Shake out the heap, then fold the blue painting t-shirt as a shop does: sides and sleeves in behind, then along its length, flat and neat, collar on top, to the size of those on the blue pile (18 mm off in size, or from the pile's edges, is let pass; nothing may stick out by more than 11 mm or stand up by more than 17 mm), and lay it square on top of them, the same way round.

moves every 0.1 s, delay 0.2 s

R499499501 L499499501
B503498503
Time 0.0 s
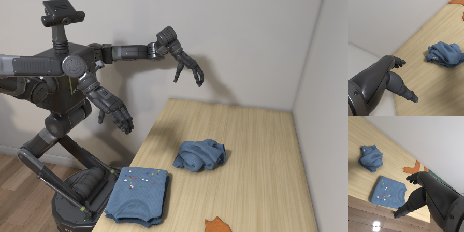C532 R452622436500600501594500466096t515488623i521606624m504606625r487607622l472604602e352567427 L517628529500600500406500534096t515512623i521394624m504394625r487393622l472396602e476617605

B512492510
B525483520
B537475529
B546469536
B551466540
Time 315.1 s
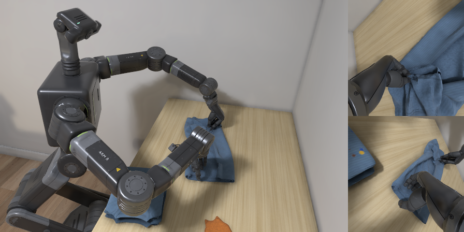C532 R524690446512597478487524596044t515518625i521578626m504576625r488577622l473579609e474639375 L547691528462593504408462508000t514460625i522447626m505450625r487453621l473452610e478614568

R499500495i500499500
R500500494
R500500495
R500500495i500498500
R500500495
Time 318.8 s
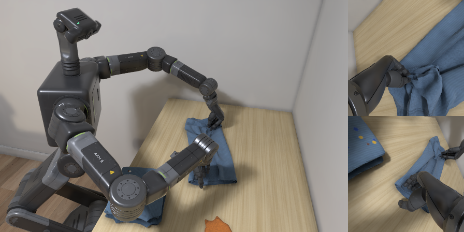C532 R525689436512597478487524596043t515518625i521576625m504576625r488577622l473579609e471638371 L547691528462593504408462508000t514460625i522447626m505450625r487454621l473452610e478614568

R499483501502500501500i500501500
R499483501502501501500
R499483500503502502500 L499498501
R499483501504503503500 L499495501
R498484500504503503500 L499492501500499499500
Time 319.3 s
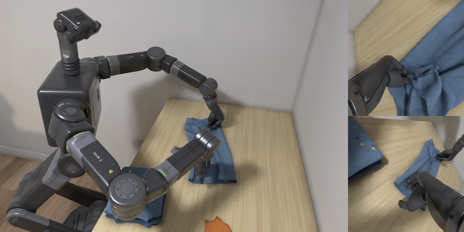C532 R525682435510597480487521597043t515518625i521575625m504576625r488577622l473579609e471636370 L547691528462593504408462508000t514460625i522447626m505450625r487454621l473452610e478614568

R496484500504504502500 L499489501
R495484500504504502500 L500488502
R494485499504504503500 L500490502499498500500
R494487500504503503500 L502494504499497500500
R495489500504503502500 L503497506500496500500
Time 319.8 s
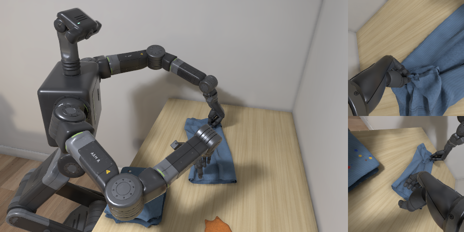C532 R524675435504599487493513599043t515518625i521576625m504576625r488577622l473579609e469634368 L547687529463593504407463507000t514460625i522447626m505450625r487454621l473452610e477612569

R495492500503503502500 L504498507500496500500
R496494500502502501500 L503498507500496500500
R497496501 L503498506
L502499505500498500500
L501499504
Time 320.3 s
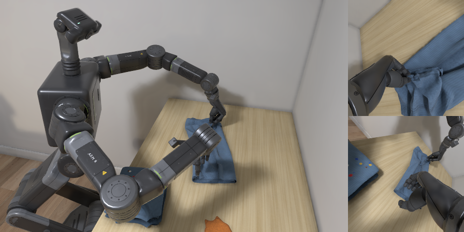C532 R522671435501600492497508600043t515518625i521576625m504576625r488577622l473579609e467633366 L549686531463593500407463501000t514460625i522447626m505450625r487454621l473452610e477612569

hold
L499499501
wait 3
L498500500500501500500
L497500499500502500500
L496502497500503500500
L496502497500503500500
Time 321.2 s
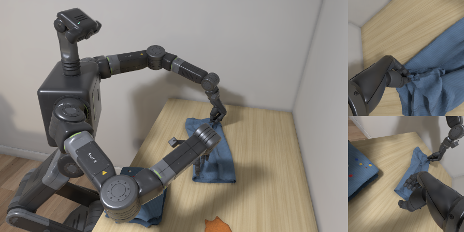C532 R522671435501600492497508600043t515518625i521576625m504576625r488577622l473579609e467633366 L550686532463593500407463501000t514460625i522447626m505450625r487454621l473452610e477612569

L495503496500503500500
L495502496500503500500
L496502497
L497501498500502500500
hold
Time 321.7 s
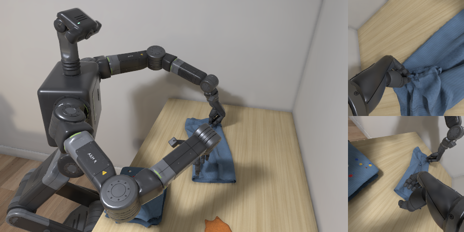C532 R522671435501600492497508600043t515518625i521576625m504576625r488577622l473579609e467633366 L548688530462593503408462506000t514460625i522447626m505450625r487454621l473452610e477613569

hold
L499499501
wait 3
Lt505463481i497521490m500508495r500498501l499498500
Lt503483492i499507496m499497498r500491501l499493501
Lt501507498i499490500m499488500r500479502l498480501
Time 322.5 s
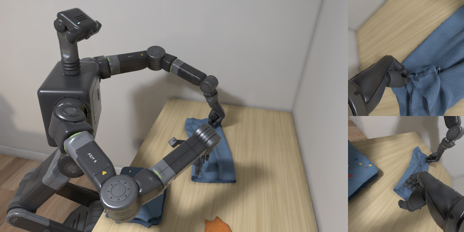C532 R522671435501600492497508600043t515518625i521576625m504576625r488577622l473579609e467633366 L548688529462593503408462507000t514460625i522447626m505450625r487454621l473452610e477613569

Lt500516500i499486500m500485500r500481500l500479500
Lt501519500i499484499m500484501l501486499
Lt500512501i499491499m500492501r500495499
Lt500504500i500498499m500497500
hold
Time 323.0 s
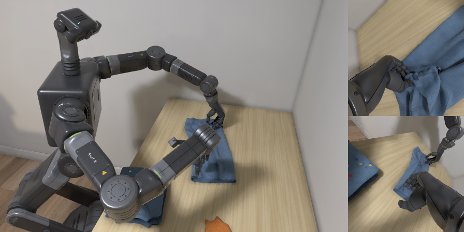C532 R522671435501600492497508600043t515518625i521576625m504576625r488577622l473579609e467633366 L548688530462593503408462507023t515472624i521433626m504434625r487433622l472430610e477613569

Lt500499500
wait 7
R498498507 L506498501499502499500t500506500i500494500m500494500r500494500l500494500
R497497514e506498504 L513495502499504499500t500511500i500489500m500488500r500489500l500489500
R496496523501501500500 L515491502499507497500
R495495528 L512486504499511495500l500495499e501496498
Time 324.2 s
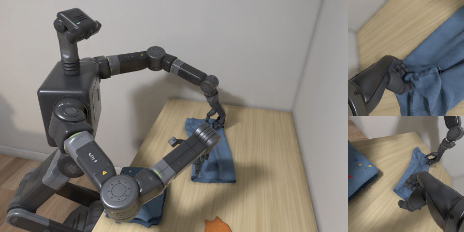C532 R522670437501600492497508600043t515518625i521576625m504576625r488577622l473579609e468633366 L549688530463593503407463509036t515479624i521427625m504428625r487427622l472425610e478614568

R494494534501501500500 L508480505499514493500
R493494538501501500500 L505476506498515493500
R493495540502501500500 L502478507497516493500
R494495540502501500500 L500482508497516495500
R493494540502501500500 L498485508497517496500
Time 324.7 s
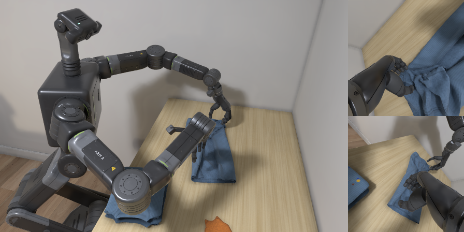C532 R519669452500600494499506600043t515518625i521576625m504576625r488577622l473579609e474633372 L555680532473596508409472529051t515486624i521420625m504419625r487420622l472418609e477612569

R493494539 L497485509497517496500
R493494539501501500500e516499523 L496486510497517496500
R494494539501502500500e516498524 L494486510497516496500
R494494539502502500500e515499525 L492487510496517496500
R493495538e514500526 L490488511496517496500
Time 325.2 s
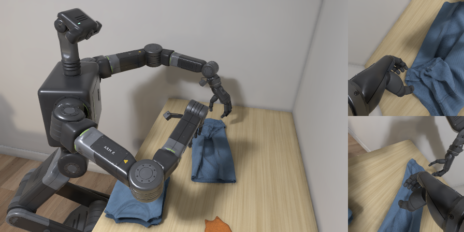C532 R516666474500600496501504600043t515518625i521576625m504576625r488577622l473579609e483634385 L555672536484598509421482558051t515486624i521420625m504419625r487420622l472418609e473612578

R493494538502501499500 L488490512497517497500
R493494539 L486491512497517497500
R494495535502501500500 L485493512497515497500
R494495532 L486494512497513497500
R495496524501501500500 L487496509498511498500
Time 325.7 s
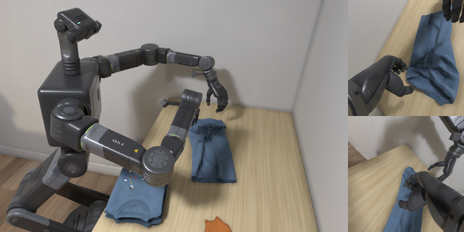C532 R514664492500600498502502600043t515518625i521576625m504576625r488577622l473579609e489634396 L550668542492599507439489578051t515486624i521420625m504419625r487420622l472418609e469614584

R496496518 L490498506499508498500
R498498508 L494499502499504499500
hold
hold
hold
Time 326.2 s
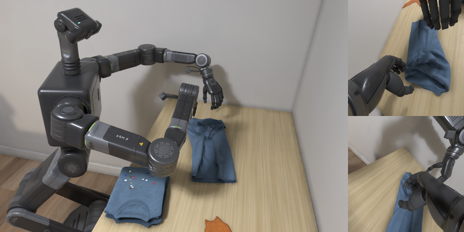C532 R512663502500600499503501600043t515518625i521576625m504576625r488577622l473579609e492634406 L546667546497600505450494586051t515486624i521420625m504419625r487420622l472418609e465616590

hold
L498498498
R499499499
L499499498
hold
hold
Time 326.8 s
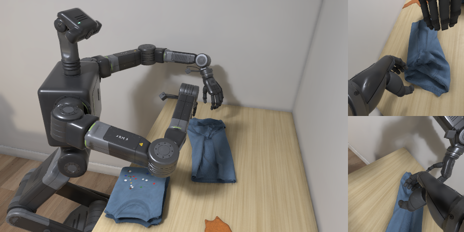C532 R512663502500600499503501600043t515518625i521576625m504576625r488577622l473579609e492634405 L546667545497600505450494586051t515486624i521420625m504419625r487420622l472418609e465616590

hold
R500498497501501500500 L498498499500498500500t500496500i500503500m500502500r500503500l500504500
R501498494 L497498499500494500500t500495500i500502500m500501500e496495504
R502498491 L495498500500490499500t501484498i500507500m500503500r500503500
R502498490500501500500 L495499500500487499500t500499500i500502500m500503500
R502497489501502500500 L494499500500484499500t500492499i500506500m500503500
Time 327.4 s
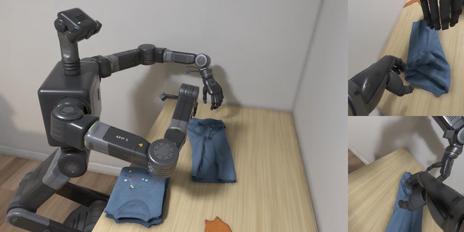C532 R513663501500600500504500600043t515518625i521576625m504576625r488577622l473579609e492634404 L545667545496600505447494585047t515483624i521422625m504421625r487422622l472421609e464615591

R503497488501502499500 L494499499499483499500t499507501i500499500
R504497486501502499500 L493498499499482499500
R504497487 L493499499500482499500e491490508
R504497486501502500500 L494498499500482499500e492487506
R504497486 L494499500499481499500
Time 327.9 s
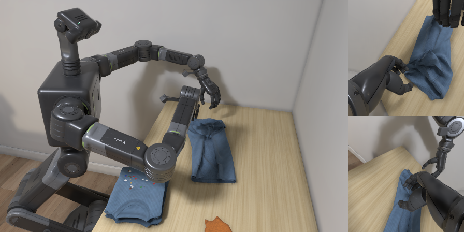C532 R514662495500600501507499600043t515518625i521576625m504576625r488577622l473579609e490634399 L543667545497600503426495567040t515480624i521425625m504424625r487423622l472421609e459612596

R504496486501502500500 L494499499499481499500
R504497487500502500500 L493500499500482499500
R504497487500502500500 L493499499500482499500
R504497487501502500500 L494499499499481499500
R503497487501502500500 L494499499499481499500
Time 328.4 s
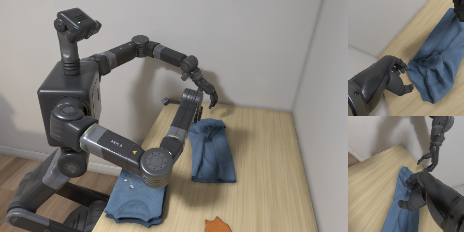C532 R517661489500600503510497599043t515518625i521576625m504576625r488577622l473579609e488634394 L540667545498600502408497540043t514482625i521424625m504424625r487423622l472421609e456607599

R503497487501502500500 L494499499500482499500
R504497487 L494499499500482499500e502493497
R504497487501502499500 L494500498500482499500
R504497487e496496490 L494500498500481499500
R503497487500502500500 L494500499500482500500
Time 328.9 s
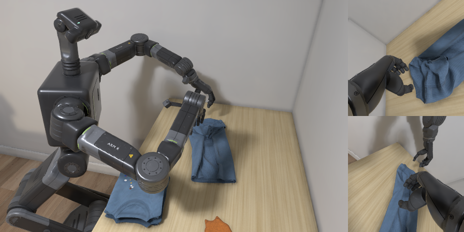C532 R519660483500600504513496599043t515518625i521576625m504576625r488577622l473579609e486634389 L538667545499600500400499509043t514482625i521424625m504424625r487423622l472421609e455605599

R504496487500502500500 L494500499500482500500
R504496487501502500500 L494500498500482500500
R504497487501502500500 L493502498500481500500
R504497487501502500500 L494502499500482500500
R504497487501502500500 L494503499500482501500e510497489
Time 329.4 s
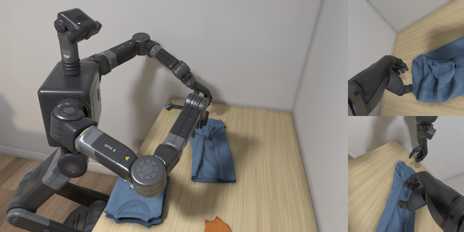C532 R522658476501600505517495598043t515518625i521576625m504576625r488577622l473579609e483633384 L535668544500600500403500477043t514482625i521424625m504424625r487423622l472421609e458604596

R504497487501502500500 L494503499500482500500
R504497488500502499500 L494504498500482500500
R503497487500502499500 L494506499500482500500
R503497488501502500500 L494506499500481500500
R503497488501502500500 L494507499500481500500
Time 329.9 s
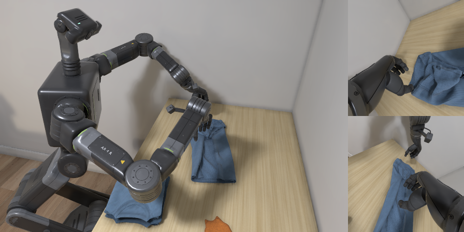C532 R525657469502600506520493598043t515518625i521576625m504576625r488577622l473579609e480632379 L532670543500600500417500444043t514483625i521424625m504424625r487423622l472421609e463604590

R504497488 L495508498500482501500
R504497487500502500500 L495509498500482501500e512503484
R504497487501502500500 L496510498501482500500
R503496488501502500500 L496511498501482500500
R503497489 L496514497500485500500
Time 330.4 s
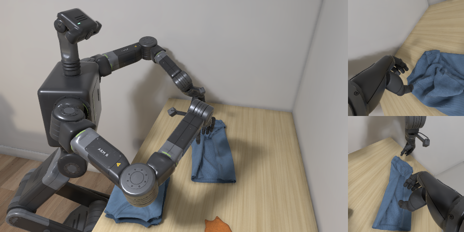C532 R527656463502600507524492597043t515518625i521576625m504576625r488577622l473579609e477632376 L530675543499600499440499420043t514483625i521424625m504424625r487423622l472421609e469606583

R503497490500502500500 L497516498500488500500
R502498492 L498520499500493500500
R501498495 L498521499500496500500
R500498498 L498513500
hold
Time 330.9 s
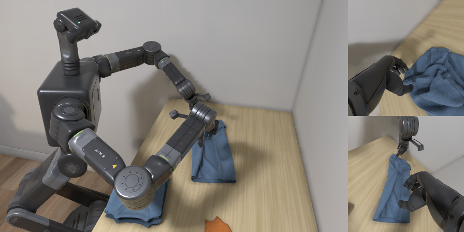C532 R529656457502600508526491596043t515518625i521576625m504576625r488577622l473579609e475631373 L529683542500600500458500409043t514483625i521424625m504424625r487423622l472421609e472612579

L499499501
hold
R499499500
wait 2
R499499502 L500499501
L500499502
hold
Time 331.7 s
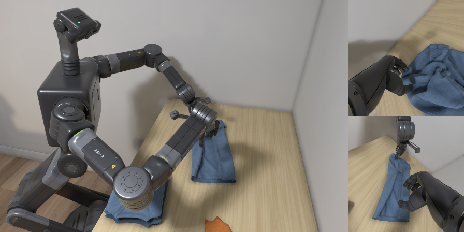C532 R529655457502600508526491596043t515518625i521576625m504576625r488577622l473579609e475631373 L528686541500600500458500409043t514483625i521424625m504424625r487423622l472421609e473613579

hold
hold
L499501500
L499503500
L499505500
L499505500
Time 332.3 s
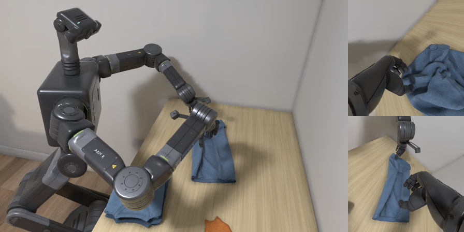C532 R529655457502600508526491596043t515518625i521576625m504576625r488577622l473579609e475631373 L529686542500600500458500409043t514483625i521424625m504424625r487423622l472421609e473613579

L499505501
L499505501
hold
hold
hold
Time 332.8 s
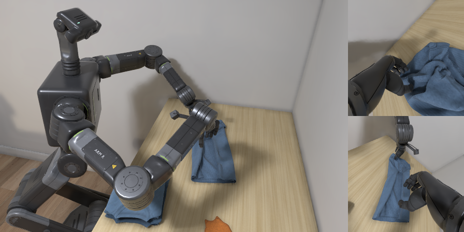C532 R529655457502600508526491596043t515518625i521576625m504576625r488577622l473579609e475631373 L529689542500600500458500409043t514483625i521424625m504424625r487423622l472421609e473615578

L498499500t501497500i500503500m500502500r500503500l501504500
L498499499t501494500i500505500m500504500r500505500l501507500e502497497
Li500505500m500504500r500505500
L499498499t500495500i500505500m500504500r500505500l500505500
L498499499t500496500i500505500m500504500r500505500l500505500
L498499499t500496500i500505500m500504500r500506500l500505500
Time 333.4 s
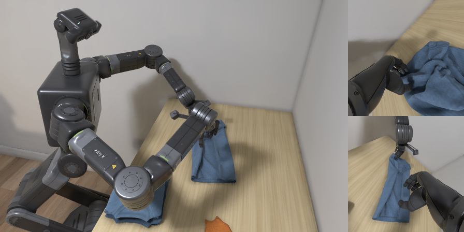C532 R529656457502600508526491596043t515518625i521576625m504576625r488577622l473579609e475632373 L529689542500600500458500409035t515478625i521429625m504428625r487428622l473428609e473614578

L498499499t500495500i500505500m500504500r500506500l500505500
L499499499t500495500i500505500m500504500r500506500l500504500
L499499499t500495500i500505500m500504501r500506500l500504500
L499499499t500495500i500505500m500504500r500506500l500504500
L498499499t499495500i500505500m500505500r500506500l500504500
